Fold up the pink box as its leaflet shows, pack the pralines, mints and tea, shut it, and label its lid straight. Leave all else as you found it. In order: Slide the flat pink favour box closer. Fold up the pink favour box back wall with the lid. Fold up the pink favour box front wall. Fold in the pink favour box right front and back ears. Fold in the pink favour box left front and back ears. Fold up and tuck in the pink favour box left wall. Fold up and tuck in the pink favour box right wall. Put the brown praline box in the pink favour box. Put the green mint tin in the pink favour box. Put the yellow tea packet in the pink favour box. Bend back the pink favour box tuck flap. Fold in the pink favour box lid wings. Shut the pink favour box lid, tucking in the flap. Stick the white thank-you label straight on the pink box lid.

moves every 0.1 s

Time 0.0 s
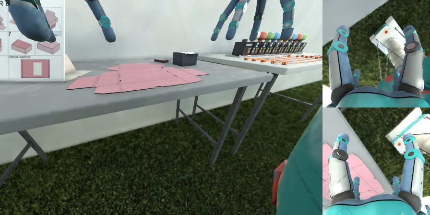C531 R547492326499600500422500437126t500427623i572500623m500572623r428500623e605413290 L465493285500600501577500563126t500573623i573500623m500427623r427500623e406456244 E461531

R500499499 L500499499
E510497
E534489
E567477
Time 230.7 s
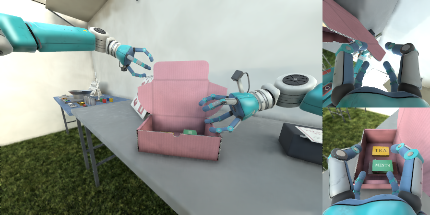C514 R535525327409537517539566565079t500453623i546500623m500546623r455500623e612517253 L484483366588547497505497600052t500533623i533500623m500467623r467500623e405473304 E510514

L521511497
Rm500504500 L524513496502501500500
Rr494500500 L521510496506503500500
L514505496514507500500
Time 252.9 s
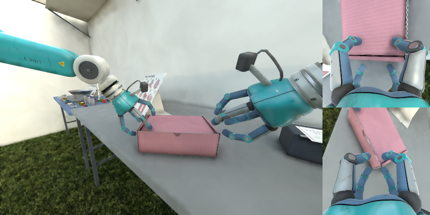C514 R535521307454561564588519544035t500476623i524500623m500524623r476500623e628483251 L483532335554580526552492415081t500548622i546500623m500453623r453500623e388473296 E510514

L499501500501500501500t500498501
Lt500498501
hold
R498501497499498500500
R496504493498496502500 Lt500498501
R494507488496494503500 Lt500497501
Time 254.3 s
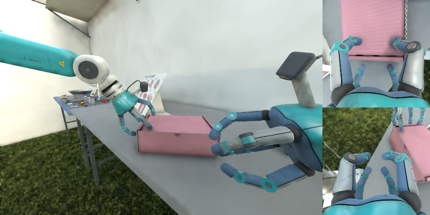C514 R523524284415544531553558562035t500476623i524500623m500524623r476500623e634490240 L483532335554580526552492415080t500547623i546500623m500453623r453500623e388473296 E510514

R498479487498500526500e508507480
R505476496499506527500e508506479 Lt500497500
R513476505500512527500e507505480
R522479513501518525500e507505479
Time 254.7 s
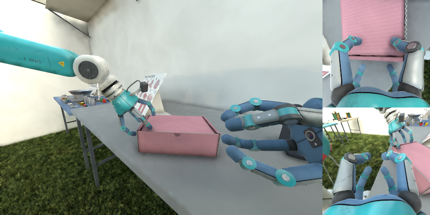C514 R525514282408509537531576558035t500476623i524500623m500524623r476500623e637492232 L483532335554580526552492415080t500547623i546500623m500453623r453500623e388473296 E510514

R532484521502524521500e506506478
R541492524501529517500e506506478
R549500524500532512500e505504479
R556509522498534507500e505502479
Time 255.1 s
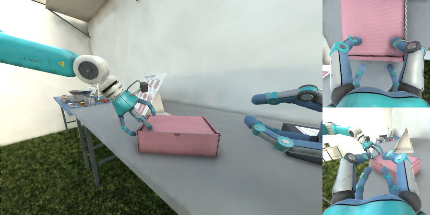C514 R543511293431487571533582546035t500476623i524500623m500524623r476500623e640494222 L483532335554580526552492415080t500547623i546500623m500453623r453500623e388473296 E510514

R560516518496535503500e504501481
R561522511495534499500e503501483
R559525504493532496500
R556526498492530493500
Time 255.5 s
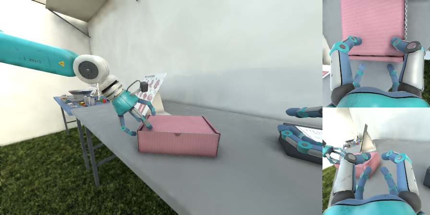C514 R570520298474494596550585519035t500476623i524500623m500524623r476500623e642494214 L483532335554580526552492415080t500547623i546500623m500453623r453500623e388472296 E510514

R550524494491526492500
R544522491491522492500
R536519489492518493500
R528515489493515494500
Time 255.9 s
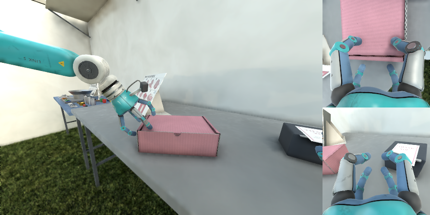C514 R590531294507508599561578490035t500476623i524500623m500524623r476500623e642493209 L483532335554580526552492415080t500547623i546500623m500453623r453500623e388472296 E510514

R520510491495510495500
R511505495497506497500
R504501498
hold
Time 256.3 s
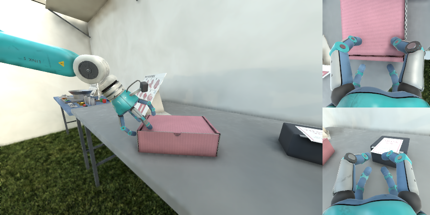C514 R596534292518512598564574479035t500476623i524500623m500524623r476500623e643493208 L483532335554580526552492415080t500547623i546500623m500453623r453500623e388472296 E510514

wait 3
R499499501
hold
hold
R500498500 Lt500498500
hold
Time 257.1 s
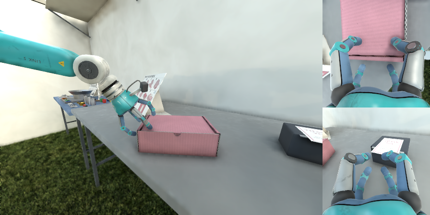C514 R596534292518512598563574479035t500476623i524500623m500524623r476500623e643494208 L483532335554580526552492415080t500547623i546500623m500453623r453500623e388472296 E510514

R501499501t500504500i497500500m500497500r503500500 L499500501t500495500i497500500m500503500r503500500
R507501511499501500500t500506500i495500500m500495500r504500500 L499489501t500488500i489500500m500512500r511500500
R515503522t500506500i495500500r504500500 L500476501i488500500r512500500
R517502524t500506500i495500500m500495500r504500500 L505469503498499499500t500493500i489500500m500511500r511500500
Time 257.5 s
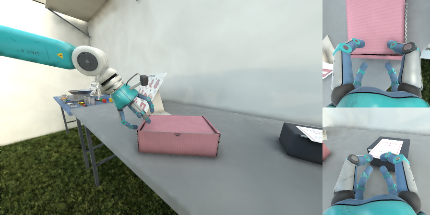C514 R600535298519513597563574478025t500482624i520500623m500520623r479500623e643493210 L483526335554580526552493415060t500536623i537500624m500463623r462500624e388470296 E510514

R516500520t500506500i495500500m500495500r504500500 L511470506494498498500t500496499i494500499m500506499r506500499
R510500513t500506500i495500500m500495500r504500500 L521479513488497497500t500498500m500503500r503500500
R505499507t500506500i495500500m500495500r505500500 L531488518482496495500t500497500i495500499m500504499r504500499
Rt500506500i494500500m500495500r505500500 L536494520478495493500i499500500m500501500r501500500
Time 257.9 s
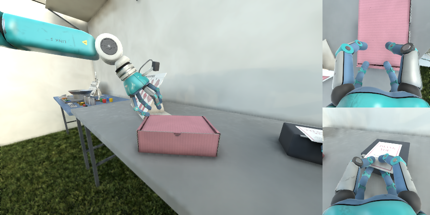C514 R604535303519513597563574478013t500489624i515500623m500515623r484500623e643492211 L494519341558581511555472422052t500533623i532500623m500468623r467500623e396469300 E510514

Rt500506500i494500500m500495500r505500500 L534494520479495493500t500498499i496500499m500504499r504500499
Rt500506500i494500500m500494500r505500500 L522496512486497495500t500499500i501500500m500499500r499500500
R500499499t500506500i494500500m500494500r505500500 L508497504t500500501r499500500
Rt500501499i494500500m500494500r505500500 L500498500500499500500t500501501i502500501
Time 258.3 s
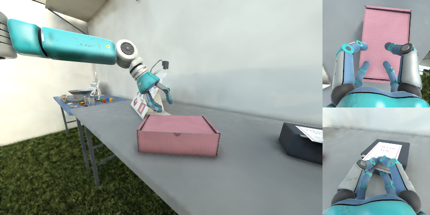C514 R604535303519513597563574478002t500494625i509500624m500509624r489500624e643492211 L501518345562578500556456430051t500532623i532500623m500468623r468500623e408474305 E510514

Ri493500499m500494500r505500500
Rt500506497i495500497m500496498r503500498
Rt500509496i493500495m500495496r504500497
Rt500508497m500495496
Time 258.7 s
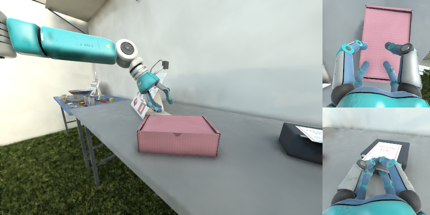C514 R604535303519513597563574478000t500494624i508500624m500508623r490500623e643492211 L501518345562579501556456430052t500533623i533500623m500467623r467500623e408473305 E510514

Rm500494496
hold
R500500498
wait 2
R500499498
R500496498
R500490498
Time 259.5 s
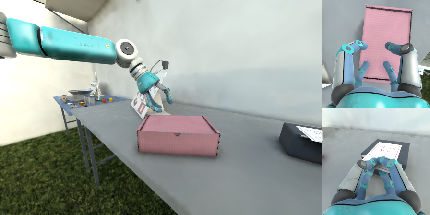C514 R604534303519513597563574478000t500494624i508500624m500508623r491500623e643491211 L501518345562579501556456430052t500533623i533500623m500467623r467500623e408473304 E510514

R500482499501500499500
R500475499503500498500
R499471501504500497500m501495497r504499498
R489475510504498497500m501495498r504499499
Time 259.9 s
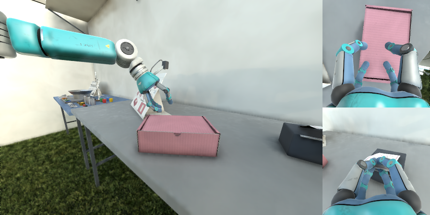C514 R604524304519509598566573481000t500494624i508500624m500508623r491500623e643487211 L501518345562579501556456430052t500533623i533500623m500467623r467500623e408473305 E510514

R476482518503495498500m501495498r504499499
R464491518501493499500m501495498r504499498e494514525
R456496515501492499500
R452498511501491500500
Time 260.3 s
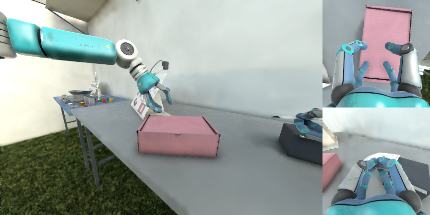C514 R587522311509506599568572489000t500494624i508500624m500508623r491500623e641493220 L501518345562579501556456430052t500533623i533500623m500467623r467500623e408474304 E510514

R452499508500491500500
R452498505500491500500m501495497r503499498
R452498503500491500500
R453499505500491500500
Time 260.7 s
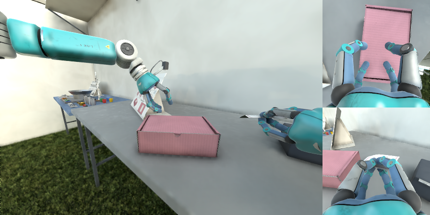C514 R566522314495507600569573498000t500494624i508500624m500508623r491500623e635502231 L501518345562579501556456430052t500533623i533500623m500467623r467500623e408474305 E510514

R454499508500491500500
R454499510500491500500
R455499511500492500500e476510531
R454498512500492500500
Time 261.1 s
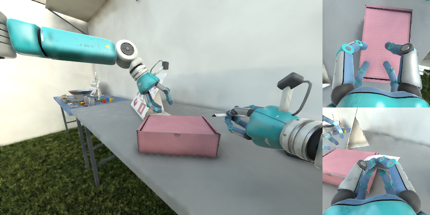C514 R546522319483507598569573507000t500494624i508500624m500508623r491500623e625508244 L501518345562579501556456430052t500533623i533500623m500467623r467500623e408474304 E510514

R454498512500491500500
R455499511500491500500t500507496m501495498r503499499
R455499511500491500500
R454499512500491500500
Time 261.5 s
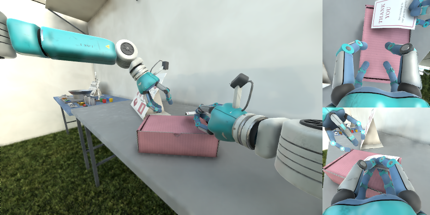C514 R526522324470507595567573516000t500495624i508500624m500508623r491500623e613511255 L501518345562579501556456430052t500533623i533500623m500467623r467500623e408474304 E510514

R457499511500492500500
R473498506500495500500
hold
hold
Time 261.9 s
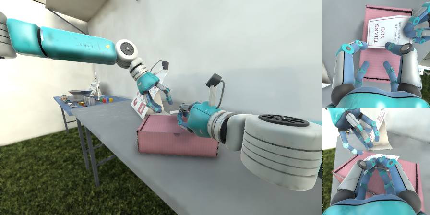C514 R516522327465507593566573520000t500495624i508500624m500508623r491500623e605512261 L501518345562579501556456430052t500533623i533500623m500467623r467500623e408474304 E510514

hold
R500499499
hold
R501500499 L504499498
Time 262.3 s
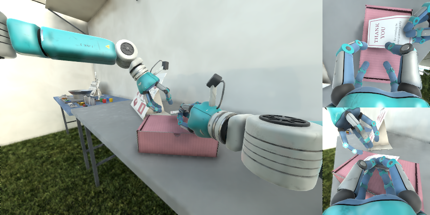C514 R516522327465507593566573520000t500495624i508500624m500508623r491500623e605512261 L501518345562579501556456430052t500533623i533500623m500467623r467500623e408474304 E510514

R503501501499501500500 L511499497
R504503502497502500500 L516498497
R502504501495501500500 L517498497
R500504499492500501500 L517499498
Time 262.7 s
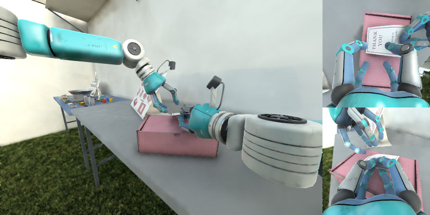C514 R517524328466512593566574514000t500495624i508500624m500508623r491500623e606512261 L508518344562579501556456430052t500533623i533500623m500467623r467500623e412474306 E510514

R500504498490500501500 L519500497
R500505497488500501500 L520502497
R499507497486500501500 L520504497
R499507497485500502500m501495498r503499499 L519507497
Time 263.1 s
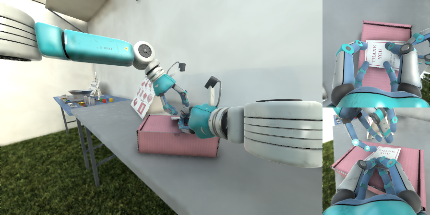C514 R517528327466529589564577500000t500495624i508500624m500508623r491500623e606508263 L517520344562579500556456430052t500533623i533500623m500467623r467500623e420475307 E510514

R500505496485500502500m501495498r503499499 L517510497
R500502497487500501500m501495498r503499499 L512512498
R500500499490500500500t500508496m501495497r503499498 L506514499
R500499501494500500500m501495497r503499498 L503515499
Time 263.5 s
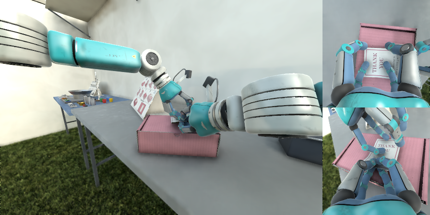C514 R517530326465543583563576487000t500495624i508500624m500508623r491500623e606503265 L521526343562579501557456430052t500533623i533500623m500467623r467500623e425478307 E510514

Rm501495497r503499499 L501516499
Rm501494497r502499499 L500514498r499500501
Rm501494497r502499499 Lm500497502
Rm501493496 L500511498r495500503
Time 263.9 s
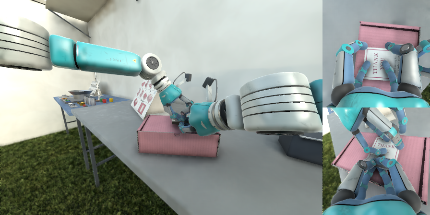C514 R517530326465544583563576486002t500495624i508500623m500510624r491500623e606502266 L521528344562578502557457430047t500533623i533500623m500472621r472500622e425479307 E510514

Rm502493496 Lr494500503
Rm502492496 Lm500493503r493500503
R500496499t500504498i497500498m501496498r501500499 Lm500492504r491500503
R500495499t500499500i499500500m500499500r501500500 Lm500491504
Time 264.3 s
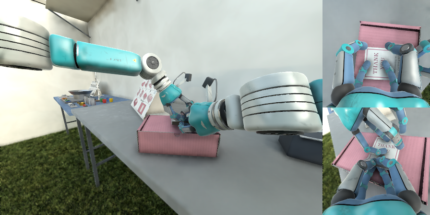C514 R517530326465544583563576486003t500495624i508500624m500511625r491500623e606502266 L521528344562579502557457430047t500533623i533500623m500472622r472500622e425479307 E510514

R500494498t500498500i501500500m500501500r498500500 Lm500490504r490500503
R500494498t500497500i503500500m500502499r497500500 Lm500488504r489500503
R501496498t500497499i504500499m500502498r496500499 Lm500487504r488500503
R501497497t500492500i506500500m500503498r493500500 Lm500486504r487500503
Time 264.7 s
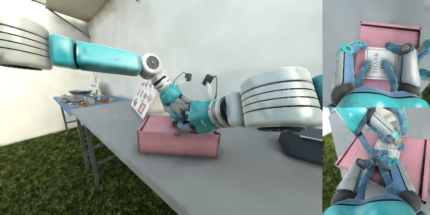C514 R517528326465544583563576486013t500491624i511500623m500517626r487500622e606502266 L521528344562579502557457430047t500533623i533500623m500473622r472500622e425479307 E510514

R502498495t500493499i504500500m500501497r492500500 Lm500485504r486500503
R502498494m500499497r493500501 Lm500484503r485500503
R502499494t500499500m500497496 Lm500482503r484500503
Rt500501500m500494496r500500501 Lm500481503
